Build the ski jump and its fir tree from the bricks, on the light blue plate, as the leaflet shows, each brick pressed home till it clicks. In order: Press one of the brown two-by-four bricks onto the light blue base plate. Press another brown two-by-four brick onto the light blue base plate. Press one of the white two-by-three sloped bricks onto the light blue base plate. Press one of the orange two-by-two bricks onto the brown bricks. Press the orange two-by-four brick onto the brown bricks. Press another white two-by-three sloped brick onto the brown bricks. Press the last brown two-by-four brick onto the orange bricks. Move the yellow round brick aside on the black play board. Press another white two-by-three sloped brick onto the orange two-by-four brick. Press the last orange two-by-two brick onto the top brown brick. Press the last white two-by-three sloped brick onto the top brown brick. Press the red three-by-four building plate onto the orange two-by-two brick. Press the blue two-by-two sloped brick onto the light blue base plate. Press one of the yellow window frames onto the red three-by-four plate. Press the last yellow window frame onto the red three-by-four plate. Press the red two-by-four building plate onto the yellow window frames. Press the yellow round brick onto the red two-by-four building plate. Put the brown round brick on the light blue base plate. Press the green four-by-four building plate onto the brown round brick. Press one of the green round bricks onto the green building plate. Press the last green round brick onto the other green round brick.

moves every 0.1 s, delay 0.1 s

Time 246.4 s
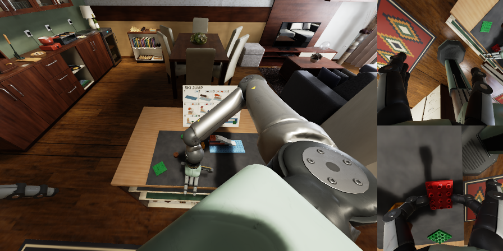C548 R508668314499600500478500402040t500471629i523590639m500529630r477593637e562557348 L407575255500600499584500554126t500576645i523426647m500426647r477426647e390489181 E467548

R527463538500530500500t500507498r500498502
R533467546500536500500t500507497i500497502m500489496r500495503
R535473549499538500500i500494503m500488496r500497502
R535478551499539500500
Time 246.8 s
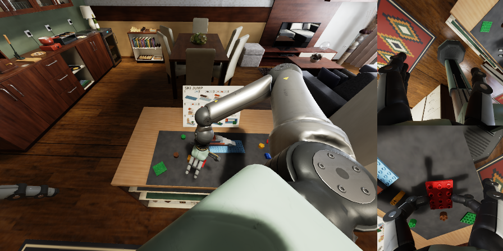C548 R520654333499600500432499426040t500471629i523586642m500529631r477587641e587549339 L407576255500600499584500554126t500576645i523426647m500426647r477426647e389489181 E467548

R534484551500539499500i500496502r500502499
R533488550500539499500i500496502e521497485
R532495548500538499500e514498490
R529503543500534500500
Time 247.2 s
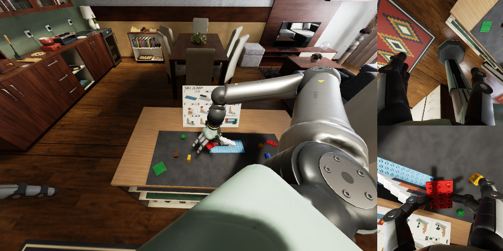C548 R535649355500600500403500477040t500471629i523580644m500529631r477589640e599548332 L407576255500600499584500554126t500576645i523426647m500426647r477426647e389489181 E467548

R521513530500523500500
R511518515500512500500
R503513505501505499500
R500504500
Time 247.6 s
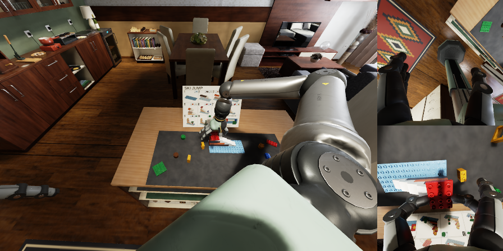C548 R541655364500600499400500501040t500471629i523579645m500528631r477589640e599550331 L407576255500600499584501554126t500576645i523426647m500426647r477426647e389489181 E467548

hold
hold
hold
hold
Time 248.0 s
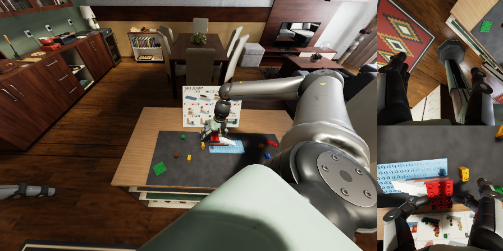C548 R541655364500600500400500500040t500471629i523579645m500528631r477589640e599550332 L407576255500600499584501554126t500576645i523426647m500426647r477426647e389489181 E467548

R500500499500500501500
R499500499500499501500
R499501499
R499502499
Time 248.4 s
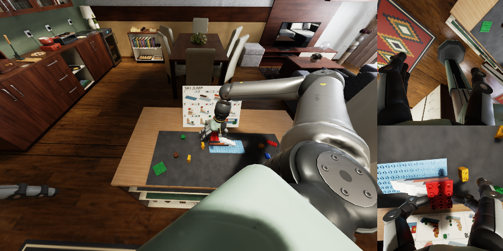C548 R541656364499600500400499499040t500471629i523579645m500528631r477589640e599551332 L407576255500600499584501554126t500576645i523426647m500426647r477426647e389489181 E467548

R500502499
hold
R500500500
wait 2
R500504500t500512495i500502499m500481492r500501499
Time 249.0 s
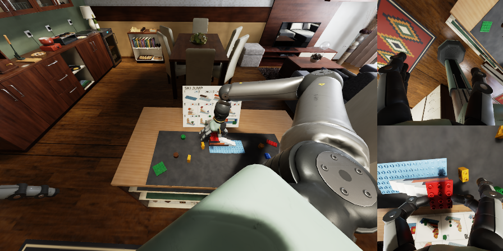C548 R541656365500600500400500499040t500471629i523579645m500529631r477589640e598551332 L407576255500600499584500554126t500576645i523426647m500426647r477426647e389489181 E467548

R500508500t500518492m500472486
R500510500t500519491i500500499m500471485
R501512500i500499500r500497502
Ri500498501m500471485r500496503
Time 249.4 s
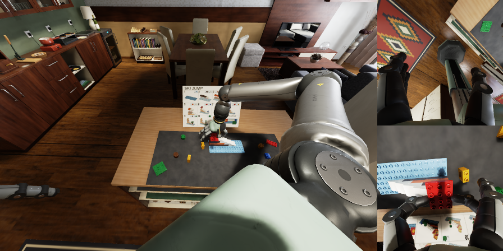C548 R541658365499600500400499499041t500470628i523579644m500529630r477589640e598551333 L407576255500600500584500554126t500576645i523426647m500426647r477426647e389489183 E467548

hold
Rr500499500
Rr500502498
hold
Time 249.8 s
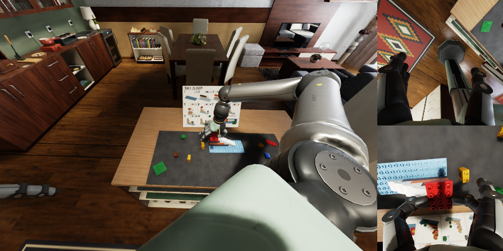C548 R541658366499600500400499499041t500470628i523578645m500528629r477584643e598551333 L407576255500600500584500554126t500576645i523426647m500426647r477426647e389489183 E467548

R501505500
R501501500t500515495m500477491r500504498
R501500500t500505499m500491498r500502499
R501501499t500500499m500499500r500499500
